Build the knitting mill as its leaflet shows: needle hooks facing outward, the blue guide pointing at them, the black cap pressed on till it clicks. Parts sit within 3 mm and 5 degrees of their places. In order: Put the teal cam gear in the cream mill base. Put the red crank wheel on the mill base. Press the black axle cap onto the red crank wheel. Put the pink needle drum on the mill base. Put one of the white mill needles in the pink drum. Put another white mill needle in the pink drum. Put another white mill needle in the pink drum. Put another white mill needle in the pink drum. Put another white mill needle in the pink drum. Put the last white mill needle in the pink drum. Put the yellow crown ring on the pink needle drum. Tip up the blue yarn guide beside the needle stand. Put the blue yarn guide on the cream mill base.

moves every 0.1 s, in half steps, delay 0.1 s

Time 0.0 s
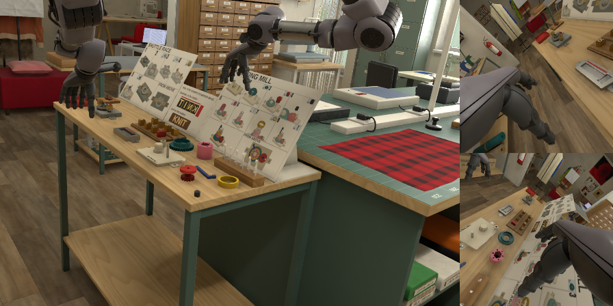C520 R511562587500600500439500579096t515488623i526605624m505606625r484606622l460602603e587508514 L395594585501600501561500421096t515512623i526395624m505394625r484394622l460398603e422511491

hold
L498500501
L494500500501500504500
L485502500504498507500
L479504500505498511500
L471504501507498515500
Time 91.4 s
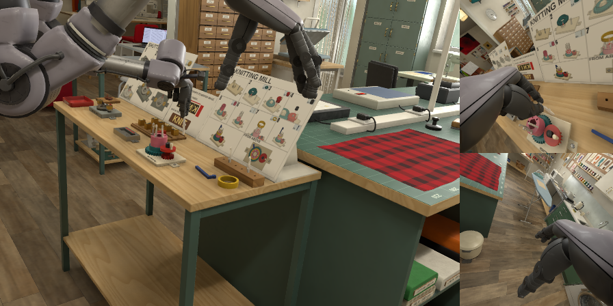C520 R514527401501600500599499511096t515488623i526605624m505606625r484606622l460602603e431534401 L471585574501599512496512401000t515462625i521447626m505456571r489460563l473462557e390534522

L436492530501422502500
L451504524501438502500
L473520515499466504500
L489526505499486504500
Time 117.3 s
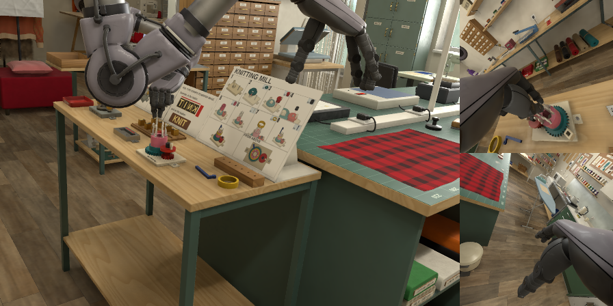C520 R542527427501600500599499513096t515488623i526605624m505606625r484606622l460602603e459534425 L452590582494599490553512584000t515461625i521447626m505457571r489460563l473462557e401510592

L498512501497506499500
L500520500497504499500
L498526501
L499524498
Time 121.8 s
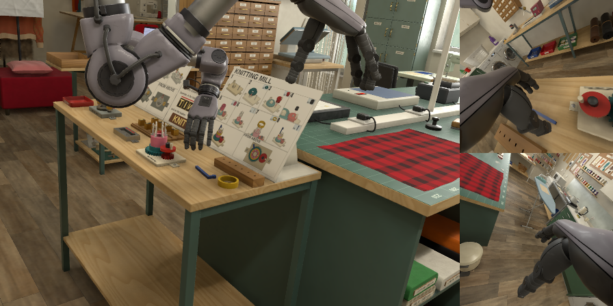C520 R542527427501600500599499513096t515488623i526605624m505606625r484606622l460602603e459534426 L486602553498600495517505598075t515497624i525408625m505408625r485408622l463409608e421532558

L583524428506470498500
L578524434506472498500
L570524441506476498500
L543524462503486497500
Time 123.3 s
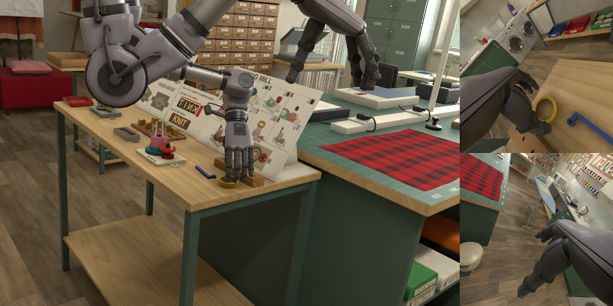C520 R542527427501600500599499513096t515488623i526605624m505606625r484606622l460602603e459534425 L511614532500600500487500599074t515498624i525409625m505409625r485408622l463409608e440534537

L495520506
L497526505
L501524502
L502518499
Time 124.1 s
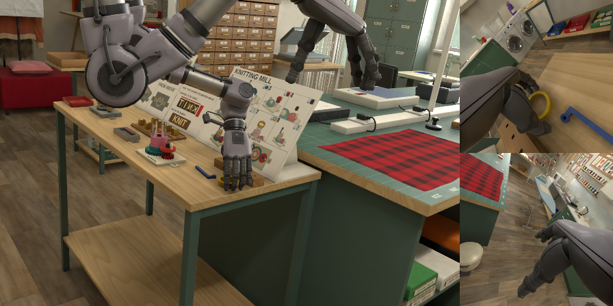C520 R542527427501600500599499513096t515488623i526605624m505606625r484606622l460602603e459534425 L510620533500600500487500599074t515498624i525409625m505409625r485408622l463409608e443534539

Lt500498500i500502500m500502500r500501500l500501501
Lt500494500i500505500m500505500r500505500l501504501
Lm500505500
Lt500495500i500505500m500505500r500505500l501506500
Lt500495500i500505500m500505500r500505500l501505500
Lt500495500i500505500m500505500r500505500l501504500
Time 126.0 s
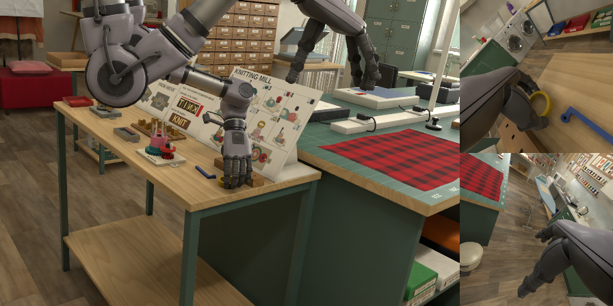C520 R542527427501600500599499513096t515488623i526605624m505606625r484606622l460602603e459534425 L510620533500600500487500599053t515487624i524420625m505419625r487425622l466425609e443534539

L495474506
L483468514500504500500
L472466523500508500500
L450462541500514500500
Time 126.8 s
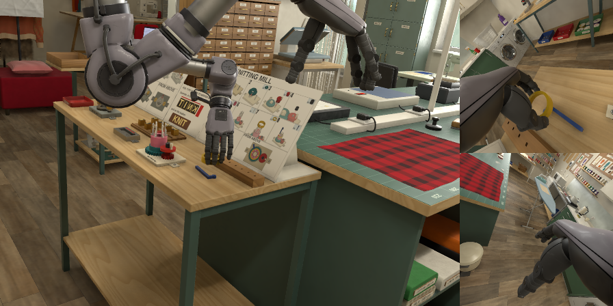C520 R542527427501600500599499513096t515488623i526605624m505606625r484606622l460602603e459534425 L495606546500600501501499600053t515487624i524420625m505419625r487425622l466425609e425534549

L411452571498524501500
L412452573501524502500
L412450573501524502500
L416452572498524501500
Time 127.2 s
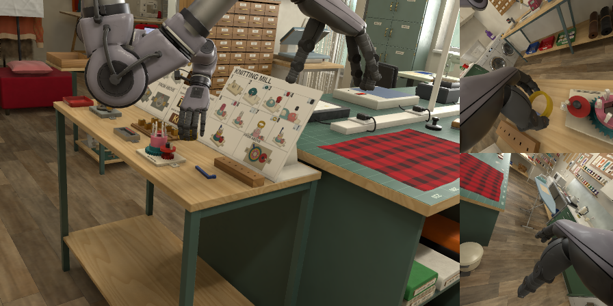C520 R542527427501600500599499513096t515488623i526605624m505606625r484606622l460602603e459534425 L475595562501600501519499598053t515487624i524420625m505419625r487425622l466425609e408527569

L415454570498524501500
L428472560499518503500
L445492546499514503500
L470516526500508500500
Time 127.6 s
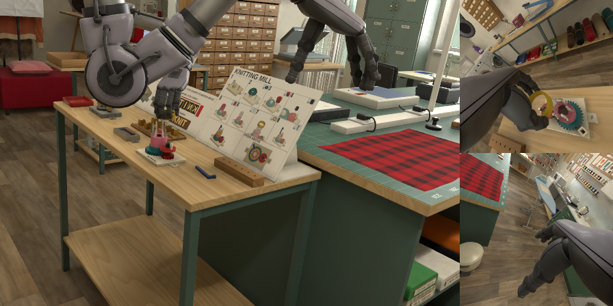C520 R542528427501600500599499513096t515488623i526605624m505606625r484606622l460602603e459534425 L458586576500600500535500594053t515487624i524420625m505419625r487425622l466425609e396507593

L488532510500504500500
L499528498
L502514499
L501504502
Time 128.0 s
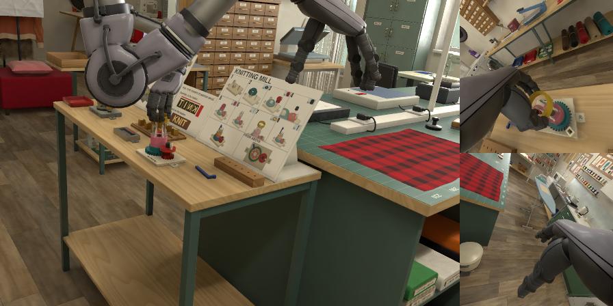C520 R542527427501600500599499513096t515488623i526605624m505606625r484606622l460602603e459534425 L454591579500600500538500592053t515487624i524420625m505419625r487425622l466425609e396508592

hold
hold
hold
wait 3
L498508501
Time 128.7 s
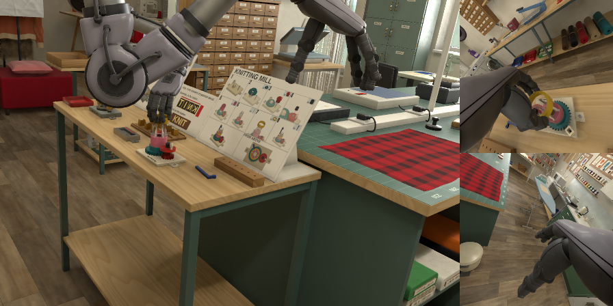C520 R542527427501600500599499513096t515488623i526605624m505606625r484606622l460602603e459534425 L454592579500600500538500592053t515487624i524420625m505419625r487425622l466425609e396508592

L497518499503500501500
L499520498
L501518497
L500516500
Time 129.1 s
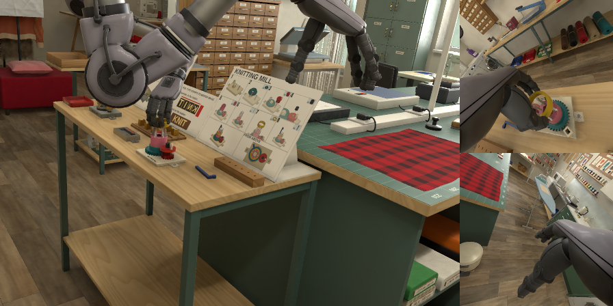C520 R542527427501600500599499513096t515488623i526605624m505606625r484606622l460602603e459534425 L454595579499600501538499592053t515487624i524420625m505419625r487425622l466425609e396511588

L500514500
L500508500
hold
hold
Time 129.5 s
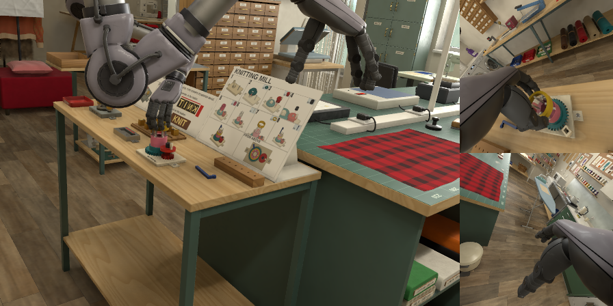C520 R542527427501600500599499513096t515488623i526605624m505606625r484606622l460602603e459534425 L454597579499600501538499592053t515487624i524420625m505419625r487425622l466425609e397513586

hold
L500512500
L500524500
L500526500
L500522500
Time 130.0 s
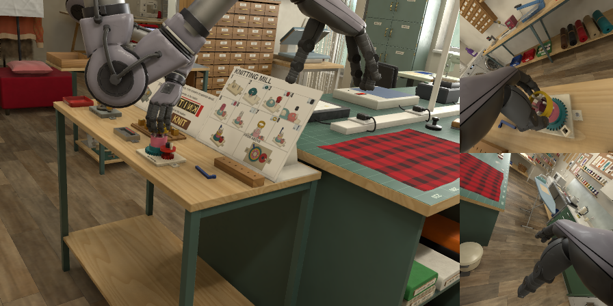C520 R542527427501600500599499513096t515488623i526605624m505606625r484606622l460602603e459534425 L454600579499600501538499592053t515487624i524420625m505419625r487425622l466425609e398515584

L500520500
L500516500
L500510500
hold
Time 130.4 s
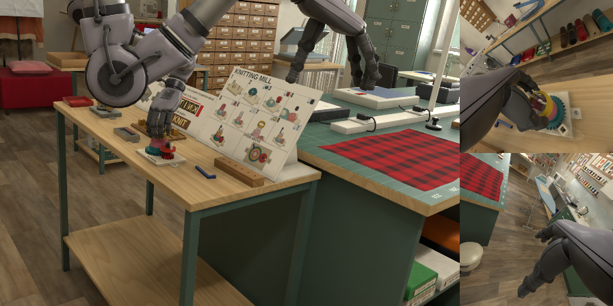C520 R542527427501600500599499513096t515488623i526605624m505606625r484606622l460602603e459534425 L454604579500600501538499592053t515487624i524420625m505419625r487425622l466425609e400518581

hold
L500500500
hold
hold
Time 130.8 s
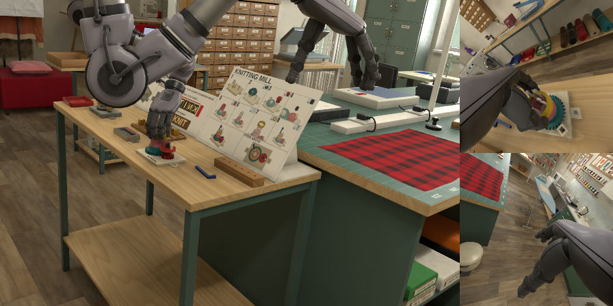C520 R542527427501600500599499513096t515488623i526605624m505606625r484606622l460602603e459534425 L454605579500600501538499592053t515487624i524420625m505419625r487425622l466425609e400518580

hold
hold
hold
Lt500491499i500505499m500504499
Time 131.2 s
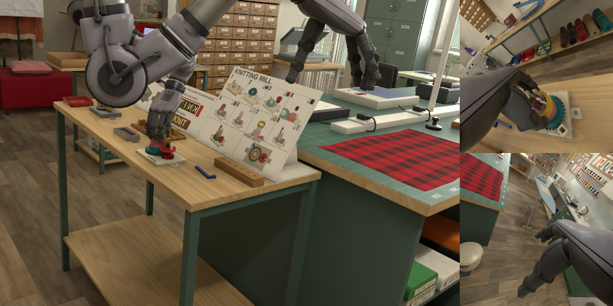C520 R542527427501600500599499513096t515488623i526605624m505606625r484606622l460602603e459534425 L454605579500600501538499592053t515487624i523420625m505419625r487425622l466425609e400519580

Lt500496500i500502500m500502500
L500498500t500501500i500499500m500499500
Lr500499500l500499500
Li500499500m500499500r500498500l500498500
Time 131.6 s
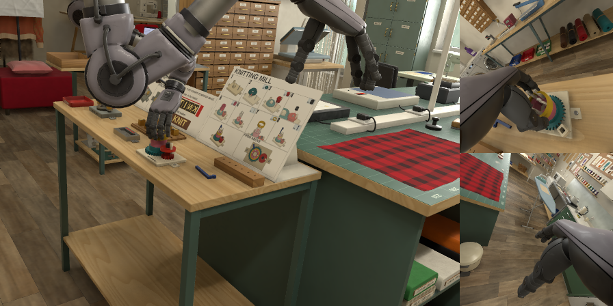C520 R542527427501600500599499513096t515488623i526605624m505606625r484606622l460602603e459534425 L454605579500600501538499592054t515488625i524419625m505418625r487425622l466425609e400518580

Lt500501500i500499500m500499500
Lt500503500i500497500m500497500r500497500l499497500
Lt500507500i501494500m500494500r499492500l499495500
Li501493500m500494500r499488500l498491500
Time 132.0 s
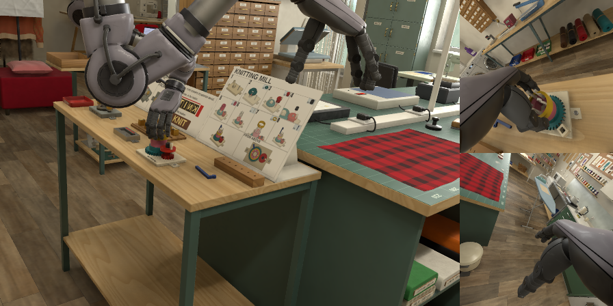C520 R542527427501600500599499513096t515488623i526605624m505606625r484606622l460602603e459534425 L454605579500600501538499592058t515490624i524417625m505417625r487423622l466422609e400518580

Lr499490500
Li500498500
hold
hold
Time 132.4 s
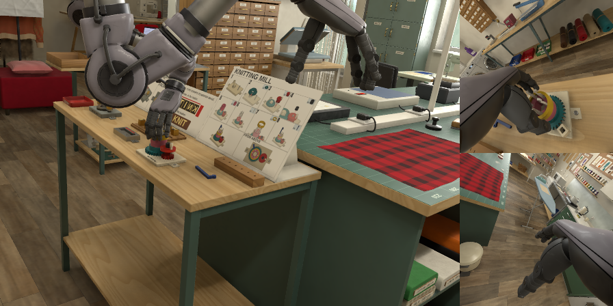C520 R542527427501600500599499513096t515488623i526605624m505606625r484606622l460602603e459534425 L454605579500600501538499592070t514496624i524411625m505411625r485411622l464413609e400518580

hold
L500498500
hold
L500496500
L500488500
L499478503
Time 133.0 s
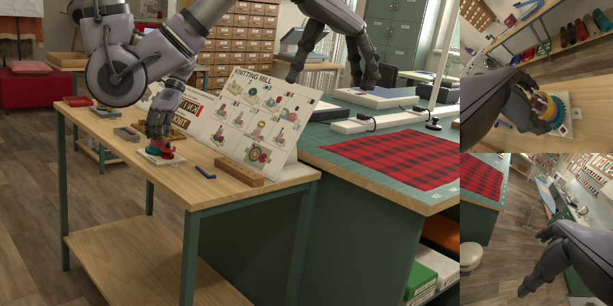C520 R542527427501600500599499513096t515488623i526605624m505606625r484606622l460602603e459534425 L454604579500600501538499592070t514496624i524411625m505411625r485411622l464413609e400518581

L499466503
L500458500
L500458500
L500464500
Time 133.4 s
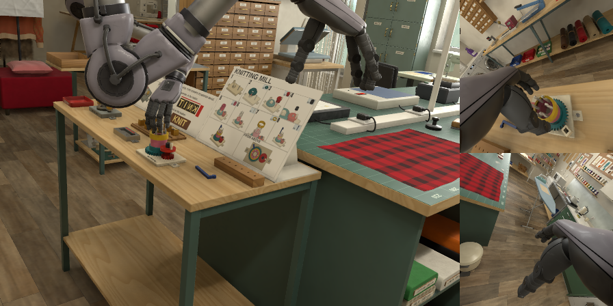C520 R542527427501600500599499513096t515488623i526605624m505606625r484606622l460602603e459534425 L454596579500600501538499592070t514496624i524411625m505411625r485411622l464413609e397513586

L500478500
L502492499
hold
hold
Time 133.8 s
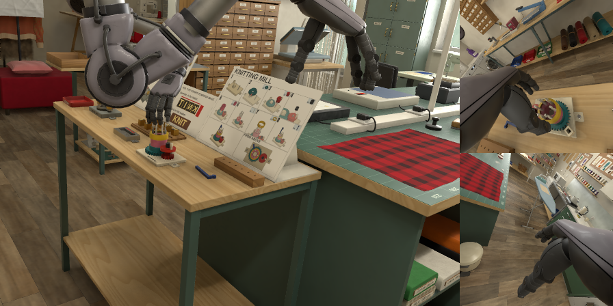C520 R542527427501600500599499513096t515488623i526605624m505606625r484606622l460602603e459534425 L454592579499600501538499592070t514496624i524411625m505411625r485411622l464413609e396509590

hold
Lt500501500i500498500m500504499
Lt501506500i501493501m500518492r501513498l501506501
Lt500512500i501488500m500539473r503537482l505525499
Lt500514499i501488499m500539459r503547458l510548478
Lt500510498m500524463r502531453l508542455
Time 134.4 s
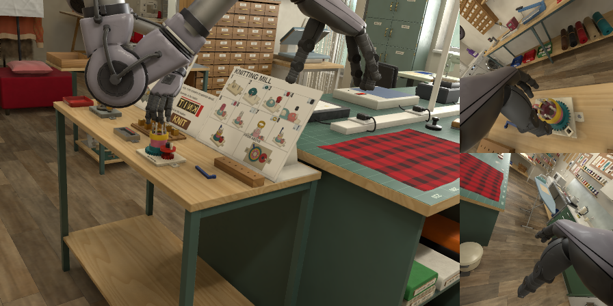C520 R542527427501600500599499513096t515488623i526605624m505606625r484606622l460602603e459534425 L454592579499600501538499592070t515502625i525403626m505432615r487428618l466423611e396509590

Li500497499m500508479r500512465l503521454
Lm500503492l500500474
Li500499500m500501495r500501494l500499492
Lm500500496r500500497l500499497
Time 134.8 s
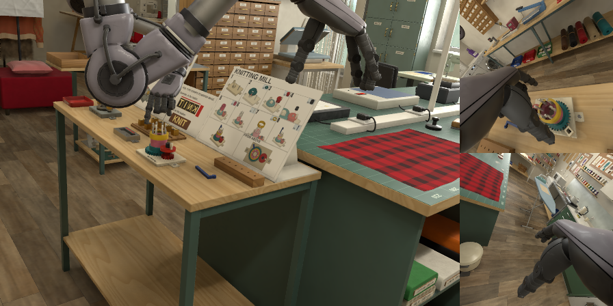C520 R542527427501600500599499513096t515488623i526605624m505606625r484606622l460602603e459534425 L454592579499600501538499592071t515512623i526396625m505457578r489460569l473463562e396509590

L501500497t500493501i499505501
L510494491500504500500t500490501i499510501
L525492480498508501500t500487501i499511501
L549514462498514501500t500489498i499510499
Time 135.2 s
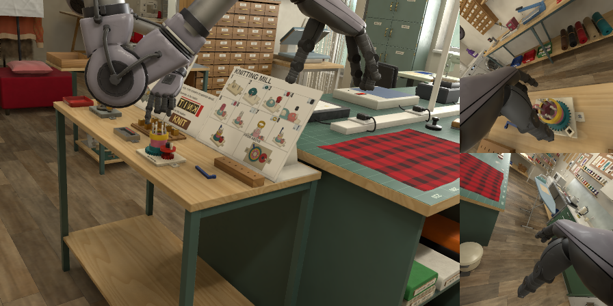C520 R542527427501600500599499513096t515488623i526605624m505606625r484606622l460602603e459534425 L455592578499600501539499592062t515506624i525401626m505457574r489460566l473462560e396510590

L571542445500518500500t500489493i499510494
L583556428500522500500t500489489i499510490
L584558428499524498500t500490487i499510487
L585556430499524498500t500490491i499509490
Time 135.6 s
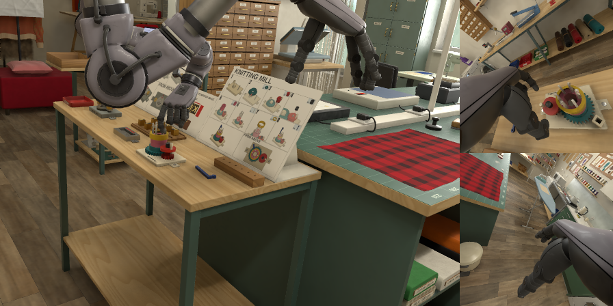C520 R542527427501600500599499513096t515488623i526605624m505606625r484606622l460602603e459534426 L468599568500600500551500586040t515491618i524416620m505457574r489460566l473462559e411528568

L583556430502524499500t500490495i499510494
L582554433501524502500t500490498i499510497
L572550440499522504500t500490499i499510499
L547544462501516504500t500491500i499505500
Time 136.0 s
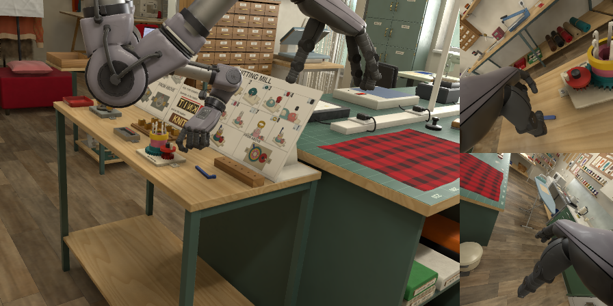C520 R542527427501600500599499513096t515488623i526605624m505606625r484606622l460602603e459534426 L486611553500600499565501576021t515478609i523429610m505457574r489460566l473462559e436534546

L521536481502508499500i499505500
L505526494t501506500i500501500
L502514499t501504499i500504499m500500498r500500498l500500499
L501504502500500500500t500503500i500502500m500499500r500499500l500501500
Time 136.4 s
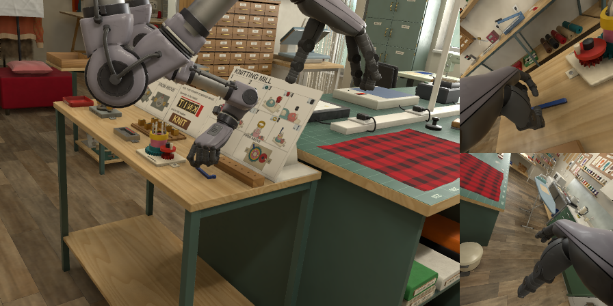C520 R542527427501600500599499513096t515488623i526605624m505606625r484606622l460602603e459534425 L492619547499600499570502571010t515471609i522436609m505457574r489460566l473462559e448533541

Lt500497500m500500501r500500501
L500500500t500496500m500500501r500500501l500500501
Lt500498499i500502499
Lt500497499i500504499m500500498r500500498l500499498
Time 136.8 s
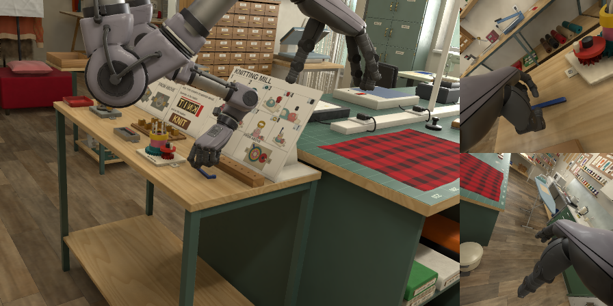C520 R542527427501600500599499513096t515488623i526605624m505606625r484606622l460602603e459534425 L493620548499600499570502571011t516473608i522437609m505456575r489460566l473463560e449533541

Lt500498500i500499500m500500499r500501500l500500499
Li500501500r500501500
Li500498501m500500501r500500501l500500501
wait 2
L501514502i500499500
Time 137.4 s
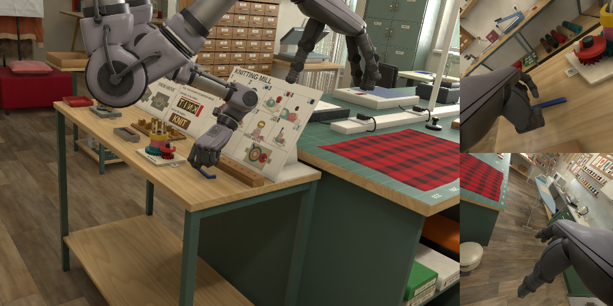C520 R542527427501600500599499513096t515488623i526605624m505606625r484606622l460602603e459534425 L492620548499600499570502571007t516469608i522438609m505456574r489460566l473462559e449533541

L501528502
L501526502
L498518501
hold
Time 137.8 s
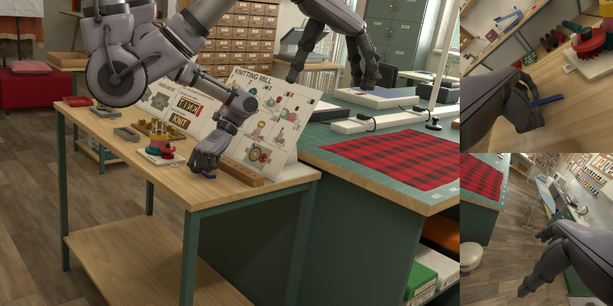C520 R542527427501600500599499513096t515488623i526605624m505606625r484606622l460602603e459534425 L493624548498600499570502571007t516469608i522438609m505456574r489460566l473462559e452532541

L500502500
hold
Lt499501501
Lt500499501i500501501
Lt500496500i500505500
hold
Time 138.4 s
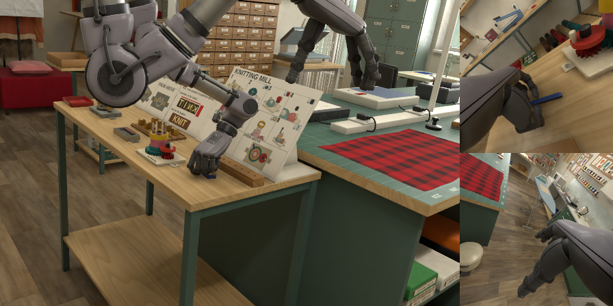C520 R542527427501600500599499513096t515488623i526605624m505606625r484606622l460602603e459534425 L493625548499600499570502571007t516469608i522438610m505456574r489460566l473462559e453532542

Lt500496500i500505500
Li500505500
hold
Lt500498500i500505500
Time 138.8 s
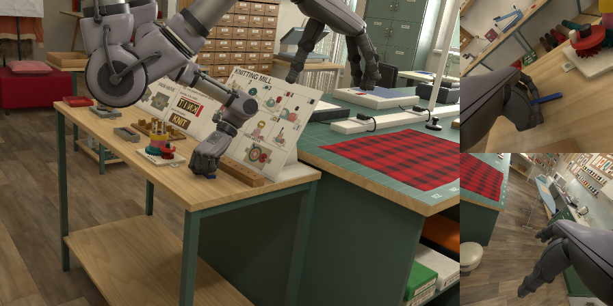C520 R542527427501600500599499513096t515488623i526605624m505606625r484606622l460602603e459534425 L493625548499600499570502571000t516465608i522444609m505456574r489460566l473462559e453532542

Lt500500499i500501499
Lt500498499i500502498m500500497r500500497l500500497
hold
Lt500496499i500504499m500500497r500500497
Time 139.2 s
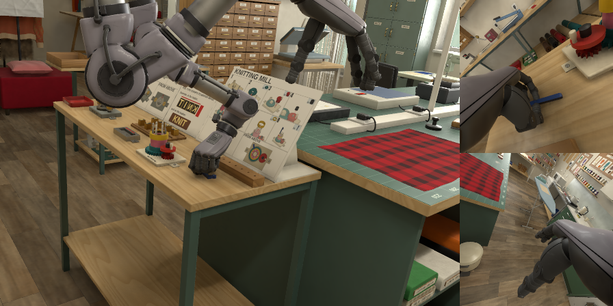C520 R542527427501600500599499513096t515488623i526605624m505606625r484606622l460602603e459534425 L493625548499600499570502571000t516465607i522445609m505456573r489460565l473462558e453532542

Lm500500497r500500497l500500498
Lm500500497r500500497l500500498
Lm500500497r500500497l500500498
Lm500500497r500499497l500499498
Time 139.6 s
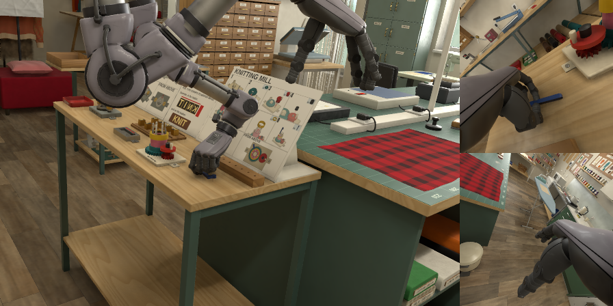C520 R542527427501600500599499513096t515488623i526605624m505606625r484606622l460602603e459534425 L493625548499600499570502571000t515464608i521446609m505456569r489460561l473462555e453532542

L500500500m500500497l500499498
L501488502499496498500
L501474504499488498500m500499498r500499499l500499499
L502472506498474494500
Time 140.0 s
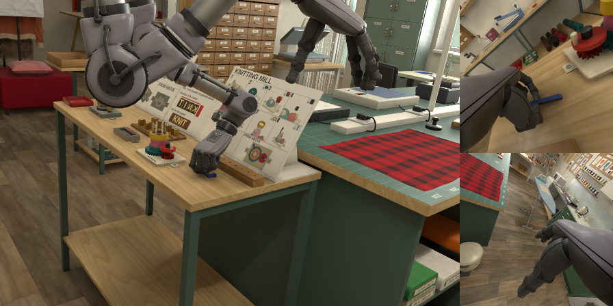C520 R542527427501600500599499513096t515488623i526605624m505606625r484606622l460602603e459534425 L493623548499600499568501573000t515464608i521446610m505456566r488459558l473461553e452532542

L504476507499456490500
L506478513498438486500
L509480514495424483500
L509480516494416481500
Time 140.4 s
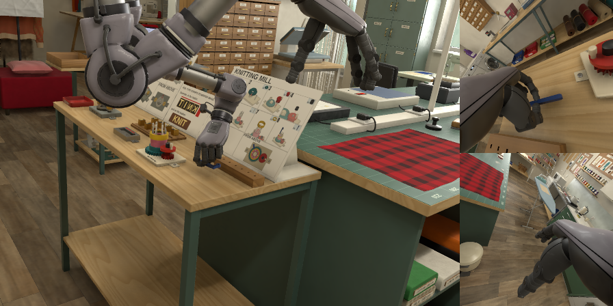C520 R542527427501600500599499513096t515488623i526605624m505606625r484606622l460602603e459534425 L494618550508600499537498593000t515464608i521446610m505455565r488458558l472460552e439534547

L509480514496414480500
L510482514496416480500
L510482514495416478500
L510480514495416478500t501495499
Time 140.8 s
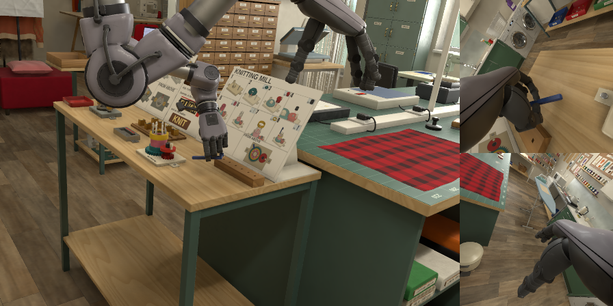C520 R542527427501600500599499513096t515488623i526605624m505606625r484606622l460602603e459534425 L497614553519598506475500597000t515464608i521446610m505455565r488458558l472460552e418533554

L510482512495418478500
L511494509496424480500
L509510508497438484500i499505497
L506526505501464489500
